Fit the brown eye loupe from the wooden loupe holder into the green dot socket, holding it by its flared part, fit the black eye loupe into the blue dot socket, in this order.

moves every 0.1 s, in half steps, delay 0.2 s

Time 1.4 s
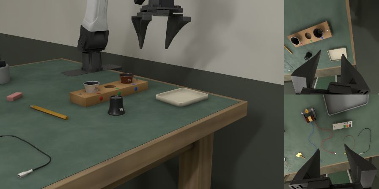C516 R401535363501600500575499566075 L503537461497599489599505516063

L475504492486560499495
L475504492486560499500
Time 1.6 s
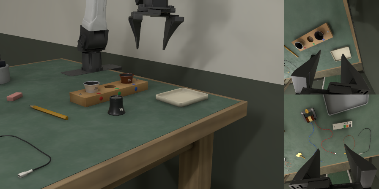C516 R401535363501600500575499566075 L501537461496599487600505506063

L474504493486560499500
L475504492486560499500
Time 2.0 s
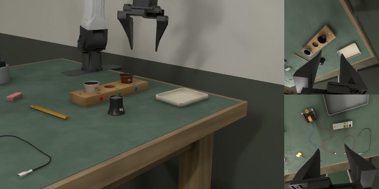C516 R401535363501600500575499566075 L497538461492598484598504480058

L472504492484560500497
L474504490486558499500
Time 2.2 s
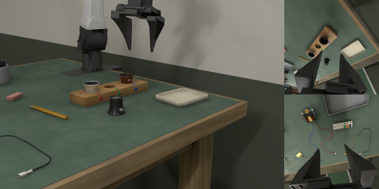C516 R401535363501600500575499566075 L494538462490598482593503464051

L475504489486558499500
L477508491486552499500
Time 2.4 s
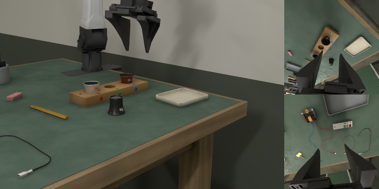C516 R401535363501600500575499566075 L493538462488597481589502455051

L481516492486544499500
L485522494489532499500
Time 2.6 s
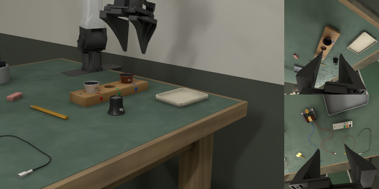C516 R401535363501600500575499566075 L491539462486597481583501444051

L489528496493520501500
L495522494496512501500
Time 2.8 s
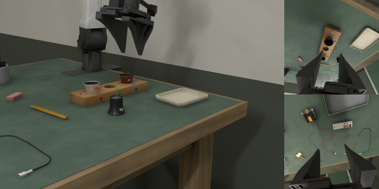C516 R401535363501600500575499566075 L490541462484597480578500437051

hold
hold
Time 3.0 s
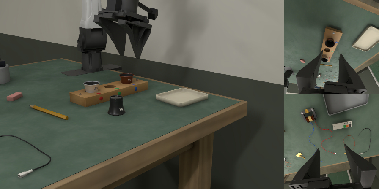C516 R401535363501600500575499566075 L489543462483597481575500434051

L499504493
hold
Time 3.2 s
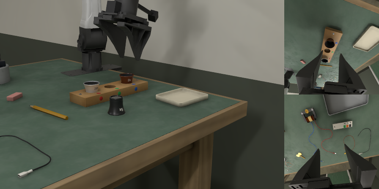C516 R401535363501600500575499566075 L489543462483597480575499434051

L498510494497502500500
L496518493496502498500
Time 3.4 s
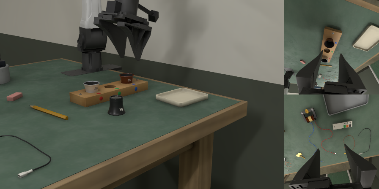C516 R401535363501600500575499566075 L489543462483597480575499434051

L495530494495502497500
L493542495
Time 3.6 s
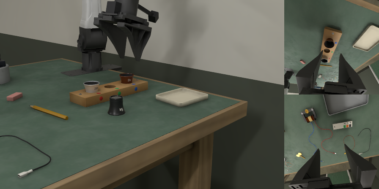C516 R401535363501600500575499566075 L489544462483597480575499433051

L495546497495502497500
L497548497497500497500
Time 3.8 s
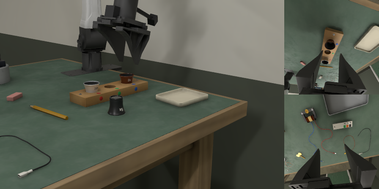C516 R401535363501600500575499566075 L488547463483597480574499433051

L502542496497500497500
L503536497499500498500
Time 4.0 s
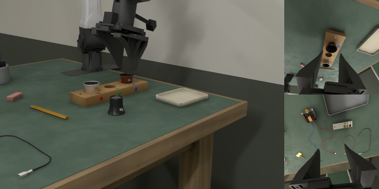C516 R401535363501600500575499566075 L487552463483597481574500432051

L503528497
hold
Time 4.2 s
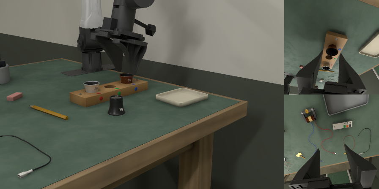C516 R401535363501600500575499566075 L487554464483597481574500432051

L503510495499500498500
L505504496499500498460
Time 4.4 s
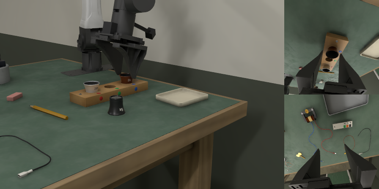C516 R401535363501600500575499566075 L487555464483597481574500432051

L503502497499500498460
L502502499499500498460
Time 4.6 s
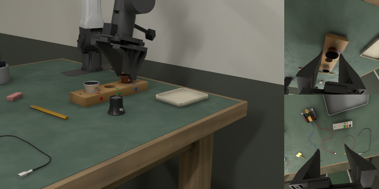C516 R401535363501600500575499566075 L487556463483597481574499432039

L502502499500500500490
L502502499500500500490
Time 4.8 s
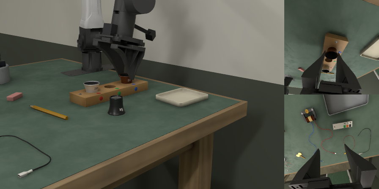C516 R401535363501600500575499566075 L487556463483597481573499432036

L502502499502500499490
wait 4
L501490507503498500500
L499478514506498501500
L497462515510494497500
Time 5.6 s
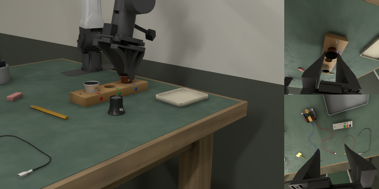C516 R401535363501600500575499566075 L487555463483597481574499432036

L492454512516492492500
L484460500524490482500
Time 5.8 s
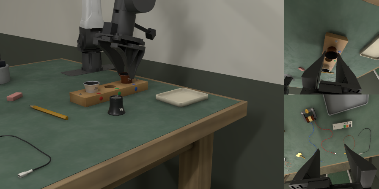C516 R401535363501600500575499566075 L487554463483597481574499432036

L475470489535490474500
L465484477542490466500
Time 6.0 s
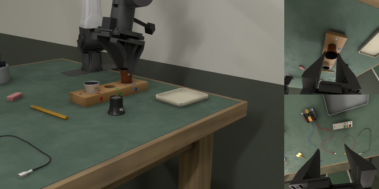C516 R401535363501600500575499566075 L485549462487598485574499432036

L462490469542490463500
L465498470536492468500
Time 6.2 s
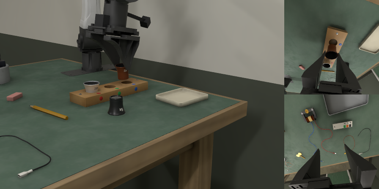C516 R401535363501600500575499566075 L483548459492599491573500432036

L472504472524494475500
L485510481511496485500
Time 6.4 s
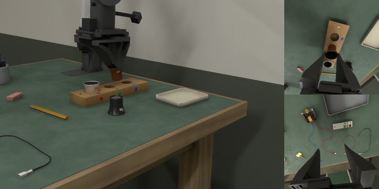C516 R401535363501600500575499566075 L479548455499600500573500432036

L493510488501500494500
L502508493497500500500
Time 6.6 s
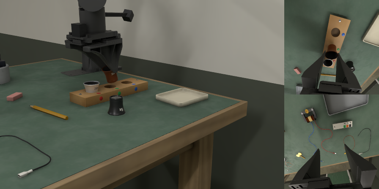C516 R401535363501600500575499566075 L477549453504600504573500432036

L503506495496500501500
hold
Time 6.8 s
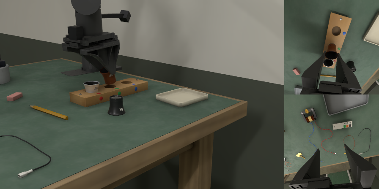C516 R401535363501600500575499566075 L477550453504600504574500432036

hold
L500504497
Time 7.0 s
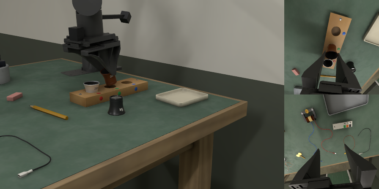C516 R401535363501600500575499566075 L477550453504600504574500433036

L499508498
L499514498
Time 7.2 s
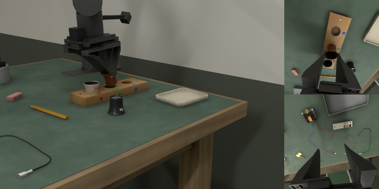C516 R401535363501600500575499566075 L477550452504600504574500433036

L496516498
L492514491498500501500
